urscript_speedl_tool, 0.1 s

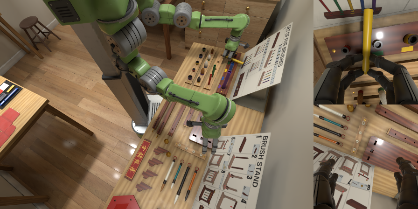R 119 688 211, 0 100 0, 7 0 100, 126, tips 18 -74 147, 18 74 147, -18 74 147, -18 -74 147. L 362 833 782, 0 100 0, -62 0 -79, 9, tips 18 13 145, 18 -12 144, -18 -10 144, -18 11 144. Base. Camera 866, -13 87 48, 99 15 0

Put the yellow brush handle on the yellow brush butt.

speedl(in_tool([0.000, 0.000, 0.000, 0.00, 0.00, 0.00]), a=5) # right
rq_move(0) # right
set_thumb([0.000, 0.000, 0.000]) # right
set_index([0.000, 0.000, 0.000]) # right
set_middle([0.000, 0.000, 0.000]) # right
set_ring([0.000, 0.000, 0.000]) # right
speedl(in_tool([0.010, 0.002, -0.157, 0.00, 0.00, 0.17]), a=5) # left
rq_move(255) # left
set_thumb([0.000, 0.000, 0.000]) # left
set_index([0.000, 0.000, 0.000]) # left
set_middle([0.000, 0.000, 0.000]) # left
set_ring([0.000, 0.000, 0.000]) # left
set_base([0.000, 0.000, 0.00])
